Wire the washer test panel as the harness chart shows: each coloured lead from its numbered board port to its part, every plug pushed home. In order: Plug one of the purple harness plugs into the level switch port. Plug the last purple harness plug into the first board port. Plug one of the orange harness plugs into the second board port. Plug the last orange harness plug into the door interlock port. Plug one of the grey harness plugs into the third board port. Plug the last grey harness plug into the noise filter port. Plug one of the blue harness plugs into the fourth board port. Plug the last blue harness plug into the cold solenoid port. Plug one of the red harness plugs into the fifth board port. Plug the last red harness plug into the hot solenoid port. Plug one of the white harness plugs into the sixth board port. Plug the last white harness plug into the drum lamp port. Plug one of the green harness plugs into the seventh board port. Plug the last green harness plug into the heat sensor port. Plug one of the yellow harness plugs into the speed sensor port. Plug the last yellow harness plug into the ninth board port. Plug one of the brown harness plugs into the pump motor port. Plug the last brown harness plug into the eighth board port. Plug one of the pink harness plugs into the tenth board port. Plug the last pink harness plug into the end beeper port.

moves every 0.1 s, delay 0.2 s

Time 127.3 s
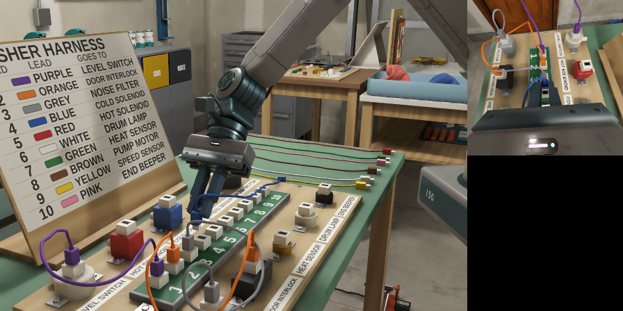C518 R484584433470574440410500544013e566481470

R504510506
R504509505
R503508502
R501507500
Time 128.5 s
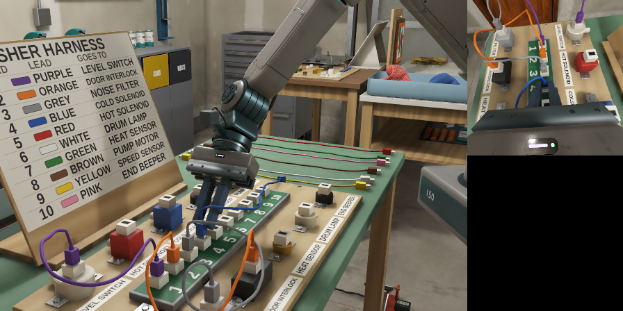C518 R486590435470574440411500545013e564483471

R499510498
R499512497501500499500
R498514497
R499511497
hold
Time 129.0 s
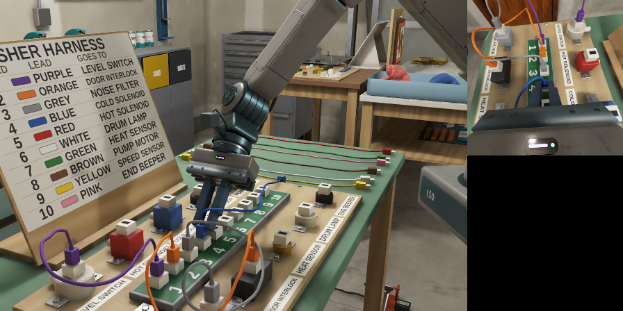C518 R486592435470574440410500545013e563484471

hold
R499506499
R499501500501500500500
R500499500500500500500
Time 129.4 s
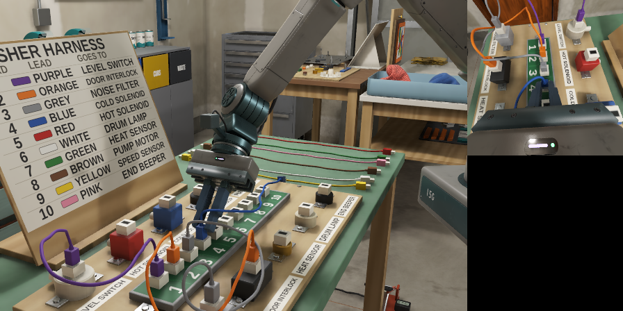C518 R486592435470574439411500545013e563484471

R500497500
hold
hold
R500500500
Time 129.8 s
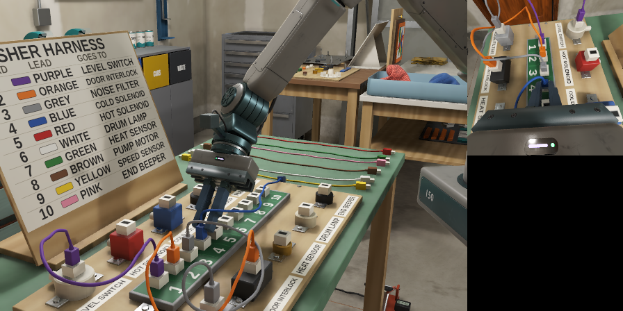C518 R486592435470574440410500545013e563483471

R500501500
R500502500
R500502500500500500513
hold
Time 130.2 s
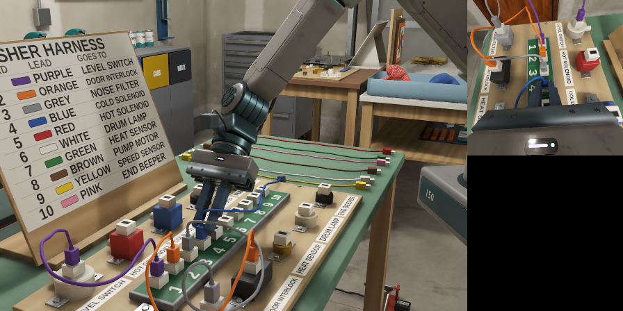C518 R486592435470574440410500544013e563483472

hold
hold
hold
R500498502
R501494503
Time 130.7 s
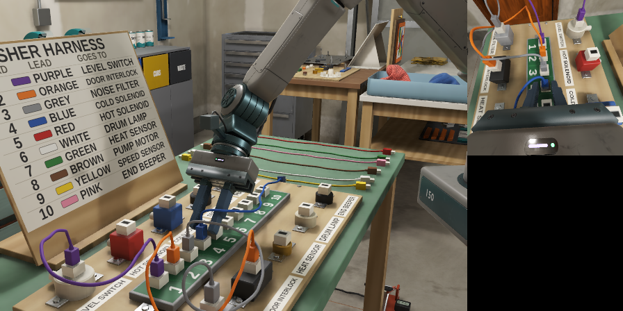C518 R486592435470574440410500544026e563484472

R503489506
R505484508
R506477512
R508472515501500500500e519483500
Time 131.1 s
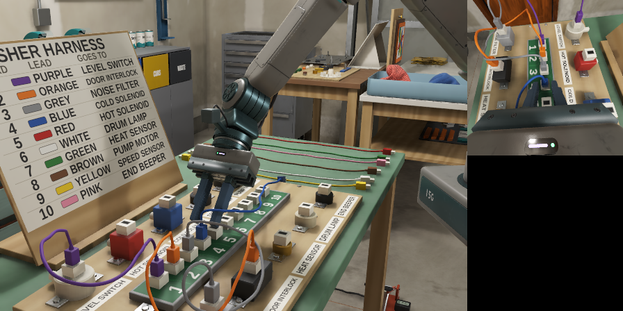C518 R487588437470574440410500545026e565481473

R510467519503500499500
R511464521505499498500
R512462526507498496500
R513462528510498495500
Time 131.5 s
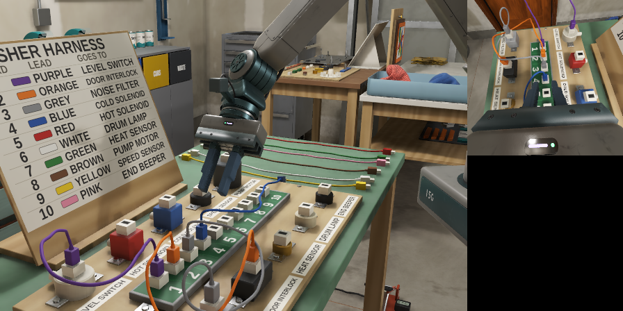C518 R491574445471577443410499544026e575473473

R515467531513498495500
R517474534515498494500
R517484538516497493500
R518494541517497493500
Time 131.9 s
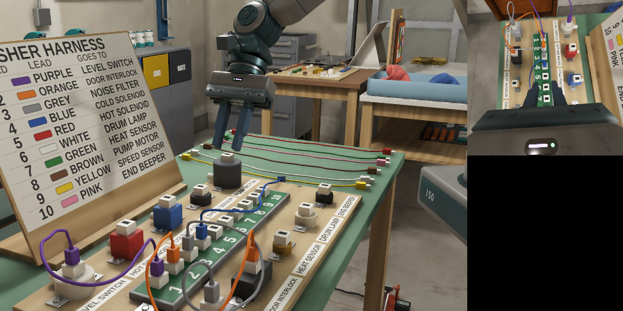C518 R497560458478587456409498542026e586466472

R520506543517497493500
R521516545517497493500
R521523546517497493500
R522527547518497493500
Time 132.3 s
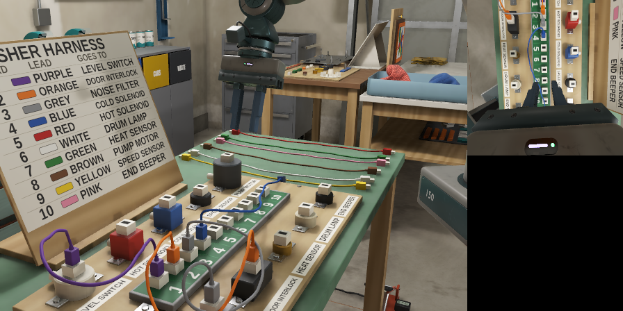C518 R506561476488597478407497538026e589465472

R523528547518497493500
R522528547518497493500
R522527548518498493500
R522527547517498493500
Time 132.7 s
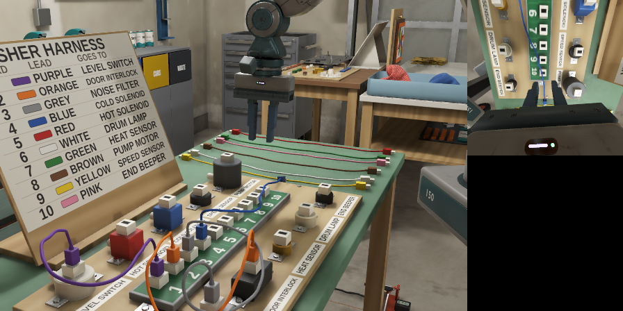C518 R515572496498600503406497533026e586466470

R520524543516498493500
R518522539515497494500
R515518531512498495500
R512513524509499496500
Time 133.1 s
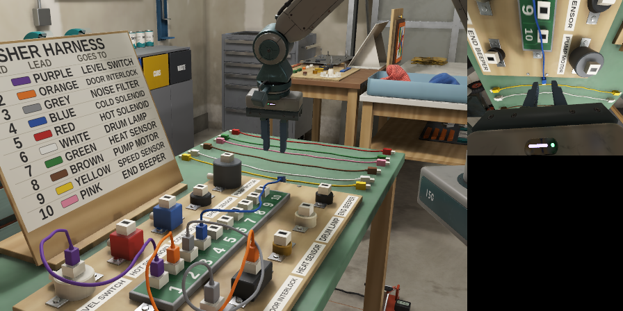C518 R523583515507596526405499530026e579471467

R508509517507499497500
R505506510
R502503504502499500500
R501501502501500500500
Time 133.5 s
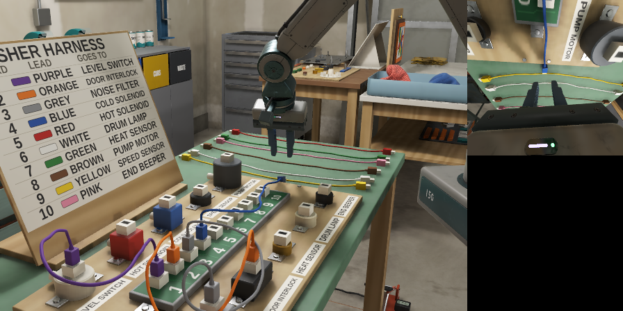C518 R527587522510593535404500528026e575474465

hold
hold
R500504500502501499500
R499510500504503498500
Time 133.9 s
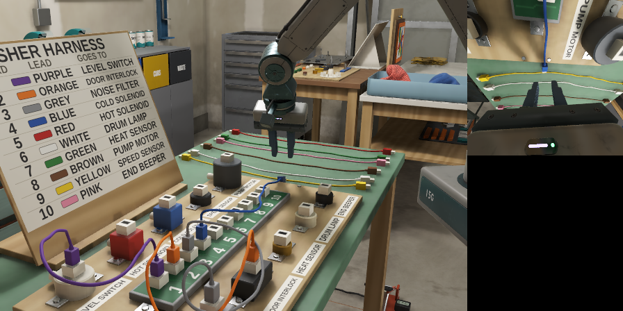C518 R527587523510593536404500528026e575474464

R499517500507505497500
R499523501509505497500
R500524501507504498500
R500521501504503499500
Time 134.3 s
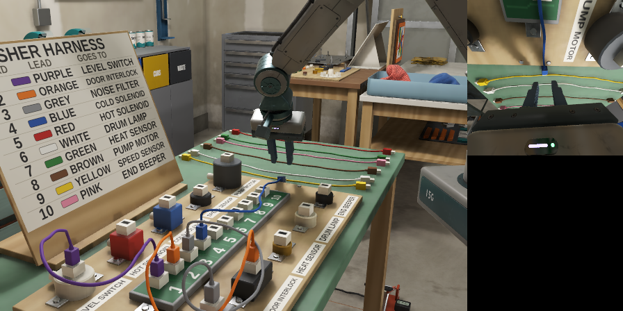C518 R526594523516589544406500534026e568482458

R500516501
R500513500
R500508499
hold
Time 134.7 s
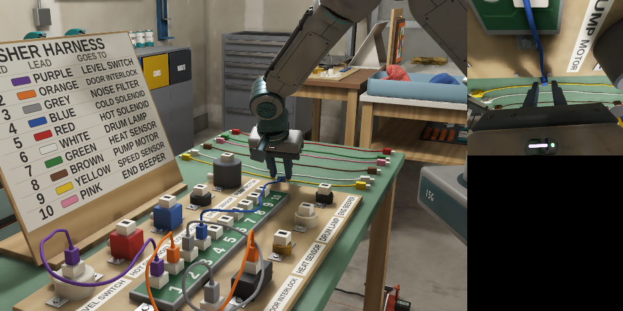C518 R526601523518587546407500536026e563488455

hold
R500500500500500500474
hold
hold
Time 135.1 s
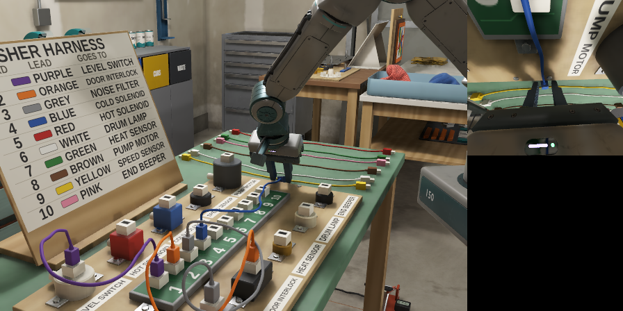C518 R526602523518587546407500536014e562489455

hold
hold
hold
R500498500
R500495500
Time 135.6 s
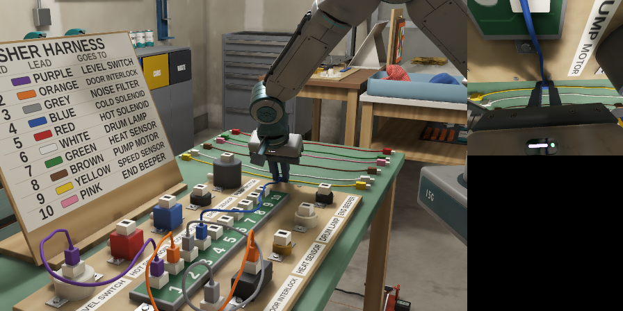C518 R526602523518587546407500536013e562489455

R500489500
R499485500
R497480497498500500500
R494477493496500501500
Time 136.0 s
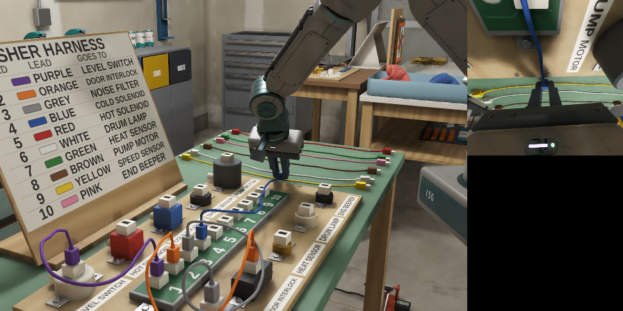C518 R526598523518587546407500536013e564486455

R489474488493500503500
R484474483491501505500
R478475478487501506500
R474476473485501506500
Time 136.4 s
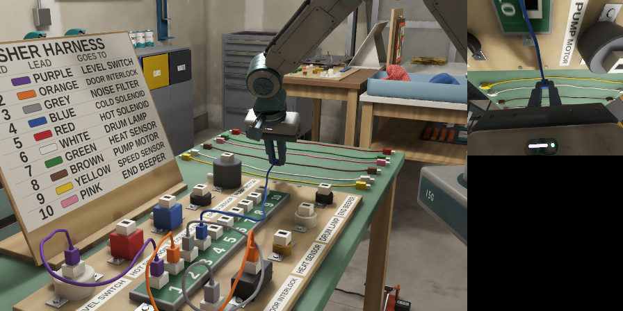C518 R522588518514591538407499537013e571479459

R471476470483501507500
R470477468482501508500
R469477468481501509500
R469477468481501509500
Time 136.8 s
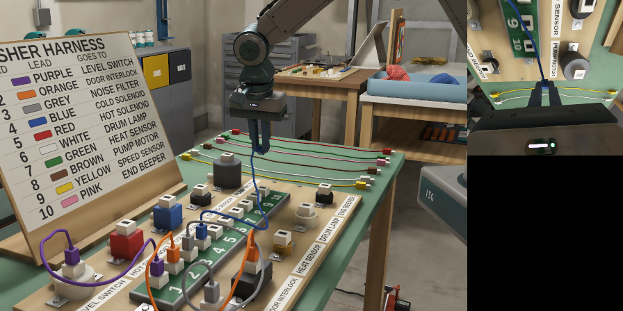C518 R510577506506599516408499538013e576473467

R469476468481501508500
R469477467481501508500
R469480467482501509500
R469485467482502509500
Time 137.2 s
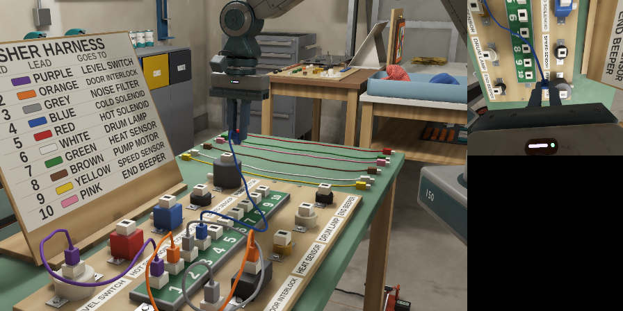C518 R497568492494599488408499540013e576472473

R468491466481502508500
R467497466481501508500
R467504466481501508500
R468509466482502509500
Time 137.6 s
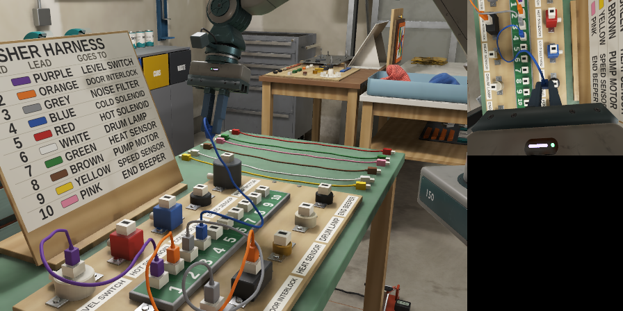C518 R484563477482591463409499542013e572475477

R471514469484502508500
R474517473486501507500
R480520479488501505500
R485520485491501504500
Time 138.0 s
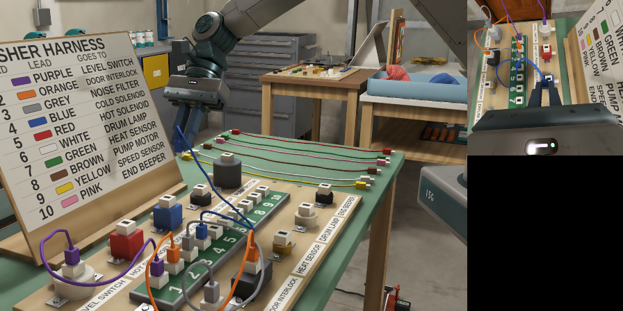C518 R472568464473578443410499543013e565481481

R491519490495501502500
R495516495497501501500
R498512498
R500507500
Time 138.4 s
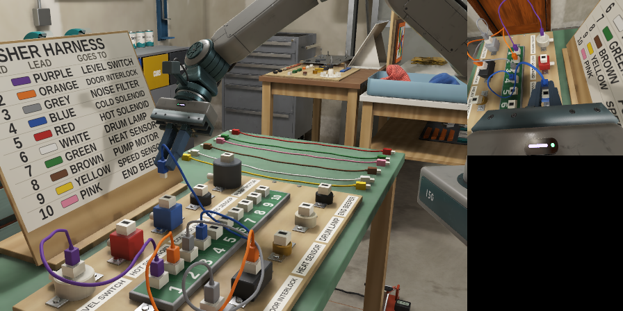C518 R467575459469571437410500544013e559487484

R501504500
hold
hold
hold
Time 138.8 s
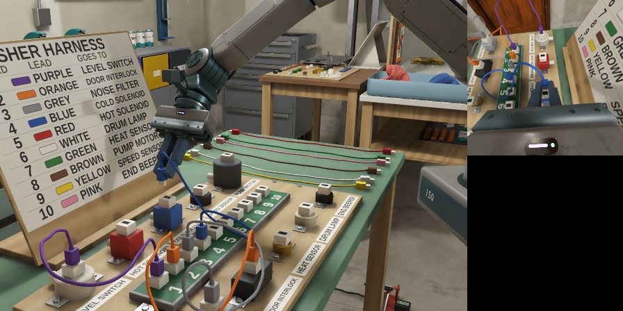C518 R467577459469571437410500544013e559488484

R502504502499499501500
R503509503
R504512505499500501500
R504511505
R503509503
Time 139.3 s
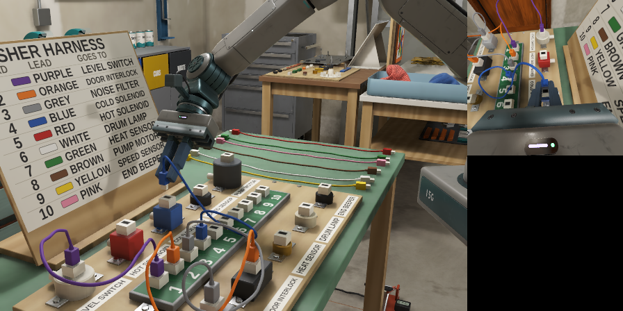C518 R468580460469570436410500544013e558489486

R501507500
R499507499
R500507499
hold
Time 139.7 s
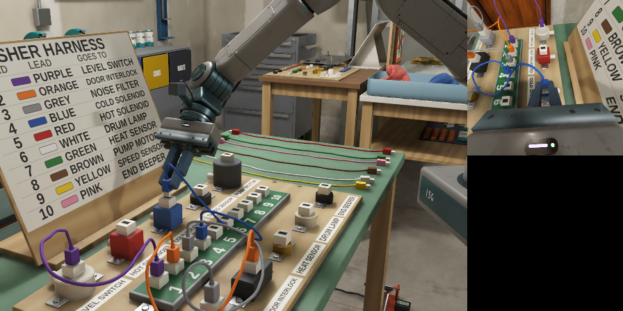C518 R469584461468569435410499544013e557490486

hold
R500502500501500499500
hold
hold
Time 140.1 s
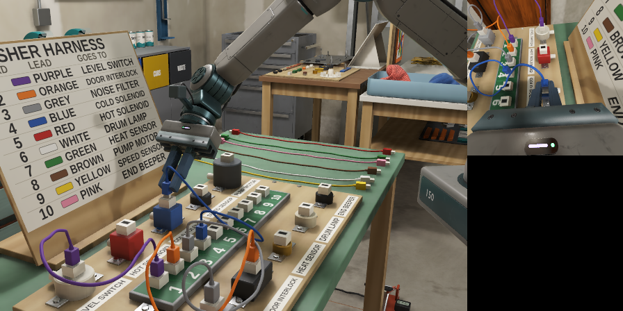C518 R469584461468569435410499544013e557491487

R499506499
R499509497501500499500
R499511497
R498513496
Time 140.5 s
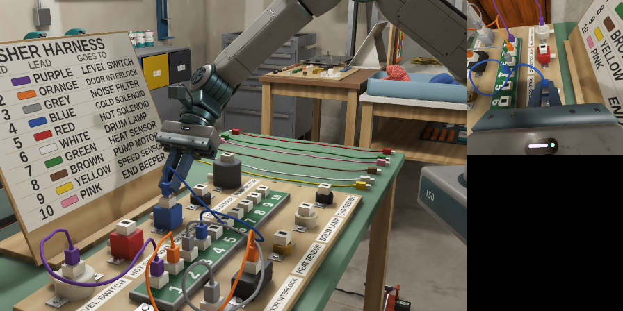C518 R469585461468570436410500544013e556491486

R498513496
R499509497
hold
R499509496
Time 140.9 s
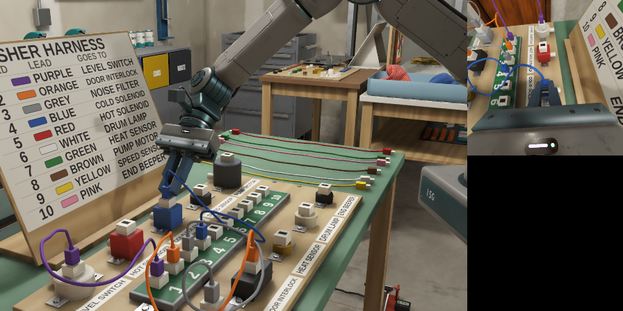C518 R469586461468570436410499544013e556492486

hold
R499509497498500500500
R499510498496500502500
R499512498497500501500
R499515497500500499500
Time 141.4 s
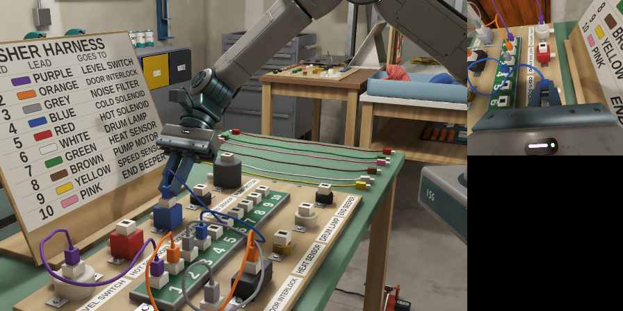C518 R469586461467567433410499544013e556492488

R498516496506500496500
R498515495510500494500
R498515496506500496500
R499515497500500499500
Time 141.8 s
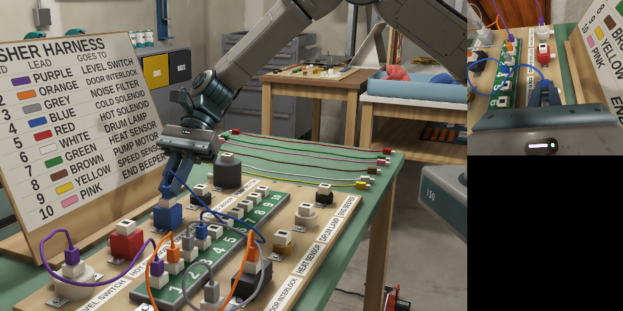C518 R469586460469571437410499544013e555492486

R499515497499500500500
hold
hold
R499508498501500498500
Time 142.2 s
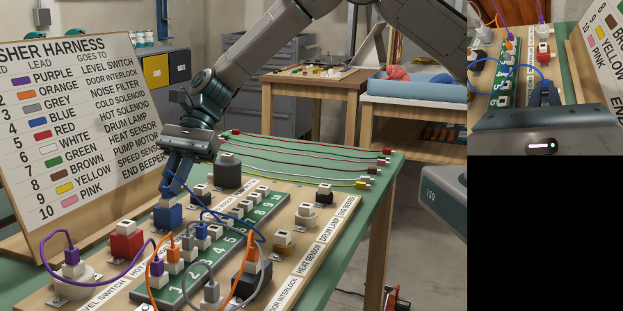C518 R469586460468569435410499544013e556492487

R500501499500500499500
R500499499
R500497499
hold
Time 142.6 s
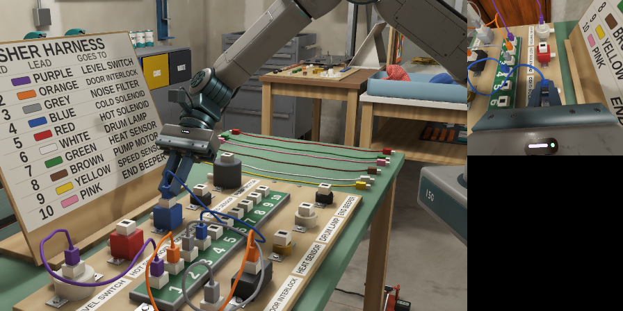C518 R469586460468569435410500544013e556492487

hold
R500499499
R500501499
hold
R500501500500500500513
hold
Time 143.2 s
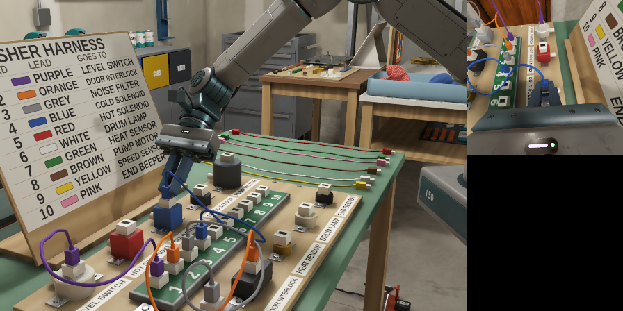C518 R469586460468570436410499544013e556492487

R500501500
hold
hold
R501498502
R501495504
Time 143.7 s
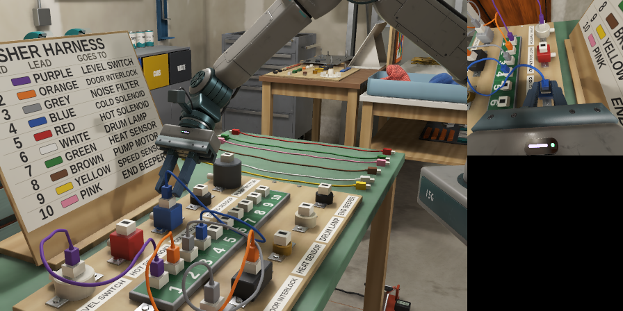C518 R469586460468570436410499543026e556492487

R503489507
R505483509
R507477513
R508472517501499500500
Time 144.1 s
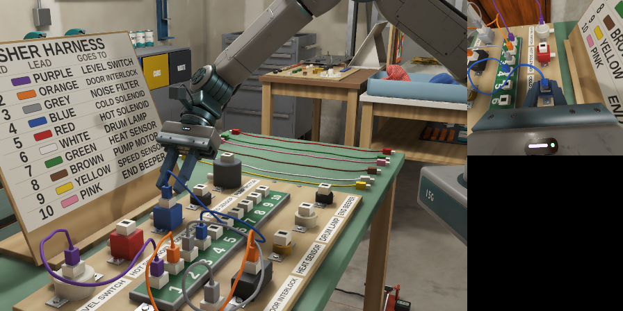C518 R470583462468570436410499544026e558489488

R508468522502497501500
R509465527504496501500
R509465532507494502500e514486501
R509468535509492503500
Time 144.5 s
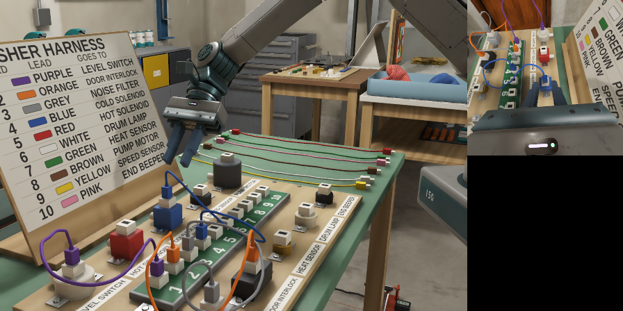C518 R473571470469571436409498541026e564482489

R508474540511490504500
R508479546513489504500
R509486550514489504500
R509491551514488505500
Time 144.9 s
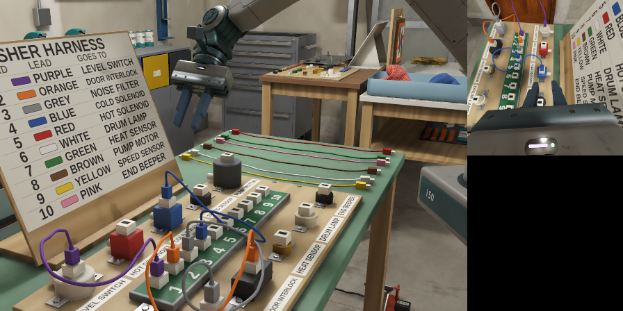C518 R477558487473578444405488529026e569478491

R510497554514488505500
R510501556514488505500
R510503557514488505500
R510504557514488505500
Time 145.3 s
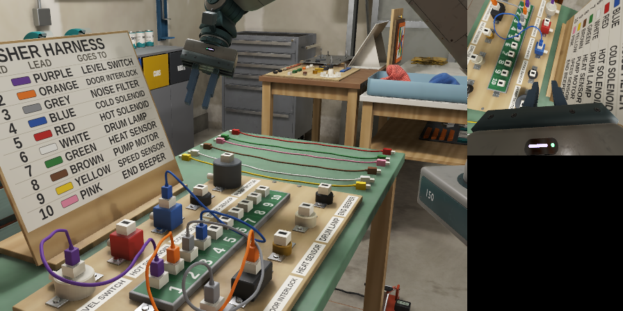C518 R481555509476587456403477509026e570479497

R510503557514488504500
R510503557514488504500
R510503557514488505500
R510503557515488505500
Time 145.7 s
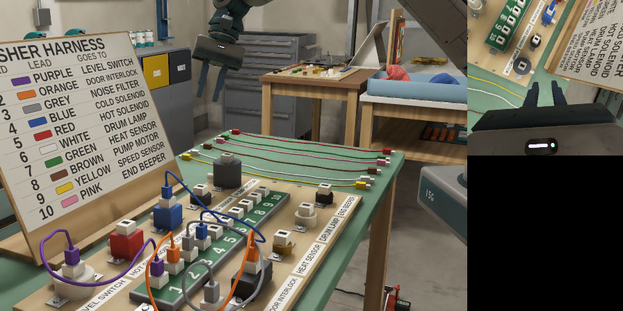C518 R485556533476592470405471486026e570481504

R509504557515489505500
R509506556514489505500
R509511555514488505500
R509514554515488505500
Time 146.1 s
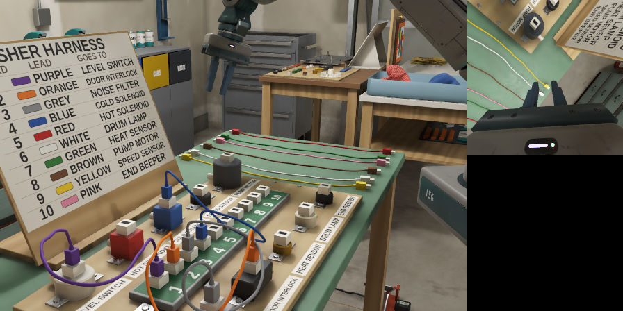C518 R489558557473595485412470464026e570484512

R509517552515489505500
R509520552514489505500
R509523551514489505500
R509525550514489505500
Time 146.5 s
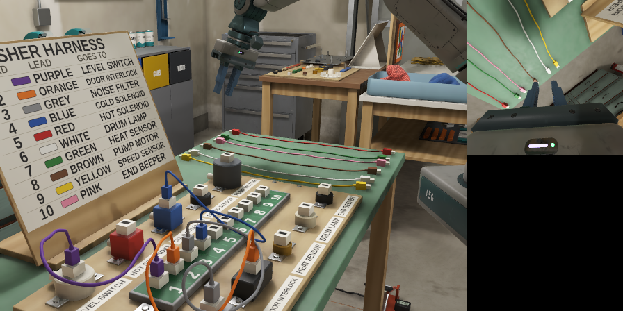C518 R492564580468595500422473443026e571488521

R509525550514488505500
R509525550514488505500
R509525550514489505500
R508524549514489506500
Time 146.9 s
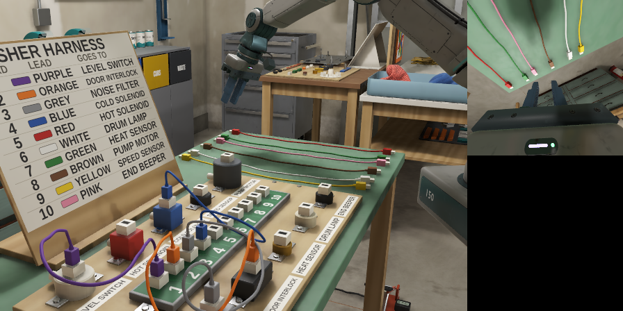C518 R496574602460591512436481426026e574495533

R507523546513490505500
R507521542512491504500
R505516533510492504500e508521521
R504512525508494503500
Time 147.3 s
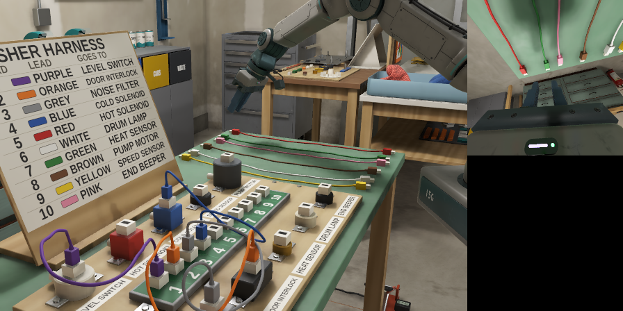C518 R499585622451585522449493414026e578505545

R502508517505496502500
R502505510503498502500
R501502505502499501500
hold
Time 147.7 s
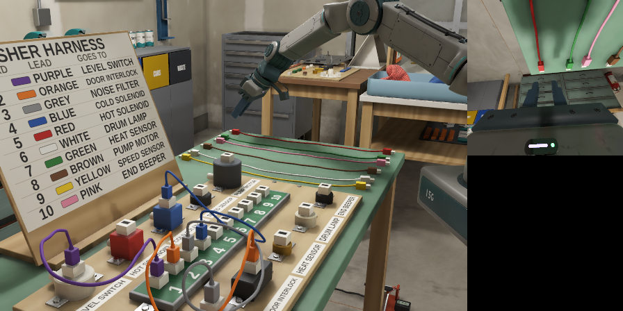C518 R501590632446581525457500410026e580511550

hold
hold
hold
R500501499501500502500
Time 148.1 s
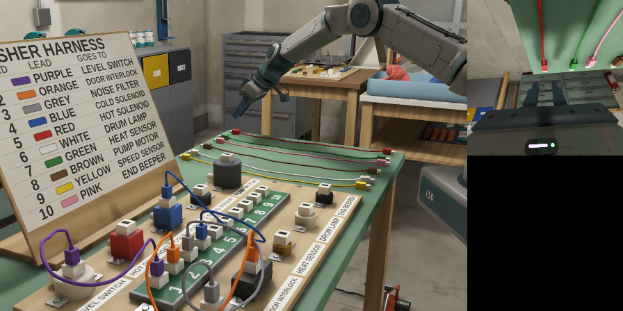C518 R501590633446580526458501409026e580511551

R501504499502500504500
R502508499503501507500
R502511499504501510500
R502514498504501510500
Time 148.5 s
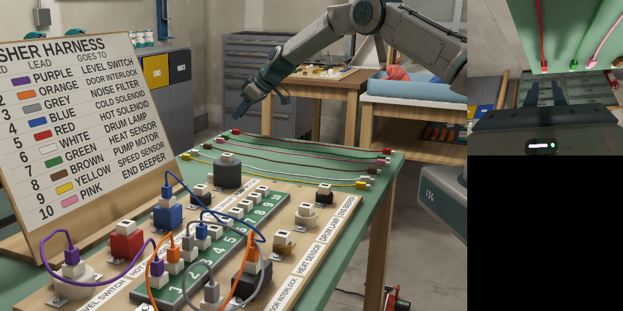C518 R501592632441576528457501410026e584510552

R502514499503501508500
R500515499502500505500
R500514500501500502500
R500512499
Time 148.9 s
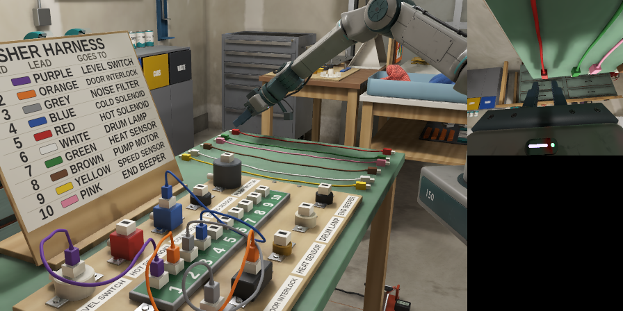C518 R501598632433567532456500410026e594513559

R500509499
R500505500
R500502500
hold
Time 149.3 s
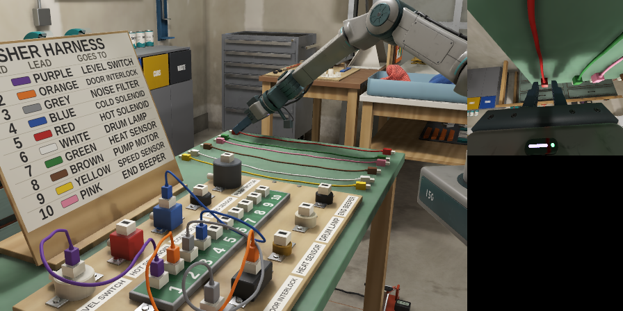C518 R501602632433567533456500410026e594516561

R500500499500500500474
hold
R500500500
hold
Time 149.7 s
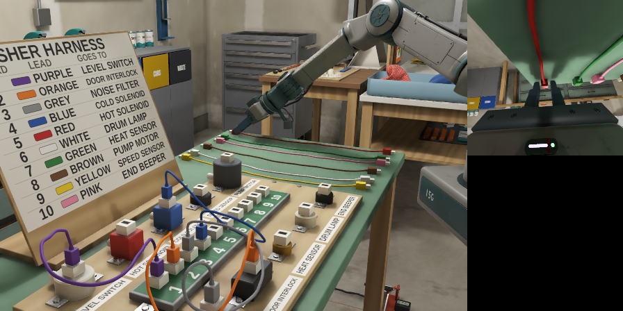C518 R501602632433567533456500410013e594516561

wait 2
R500498500
R500495500
R500489500
R500484499
